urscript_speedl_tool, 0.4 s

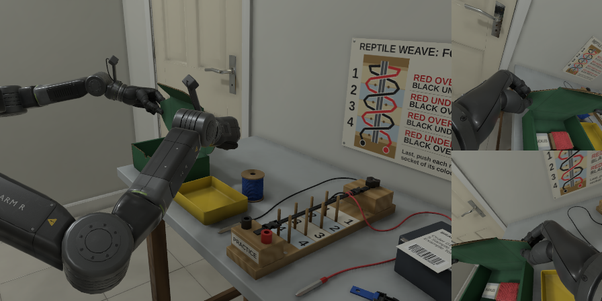R -34 293 928, -32 48 82, 93 -2 38, 0, tips 16 39 124, 27 49 125, 3 52 124, -10 43 56, -22 42 51. L -203 291 1172, 65 48 -59, -68 2 -73, 0, tips 15 -40 124, 22 -52 125, 4 -53 125, -10 -43 56, -22 -42 50. Base. Camera 440, 0 34 94, 100 1 0

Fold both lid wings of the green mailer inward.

speedl(in_tool([0.001, -0.036, 0.003, -0.64, -0.04, 0.28]), a=5) # right
rq_move(255) # right
set_thumb([0.000, 0.000, 0.000]) # right
set_index([0.000, 0.000, 0.000]) # right
set_middle([0.000, 0.000, 0.000]) # right
set_ring([0.000, 0.000, 0.000]) # right
set_little([0.000, 0.000, 0.000]) # right
speedl(in_tool([0.000, 0.035, 0.004, 0.65, -0.03, -0.25]), a=5) # left
rq_move(255) # left
set_thumb([0.000, 0.000, 0.000]) # left
set_index([0.000, 0.000, 0.000]) # left
set_middle([0.002, -0.009, 0.006]) # left
set_ring([0.000, 0.000, 0.000]) # left
set_little([0.000, 0.000, 0.000]) # left
set_base([0.000, 0.000, 0.000])
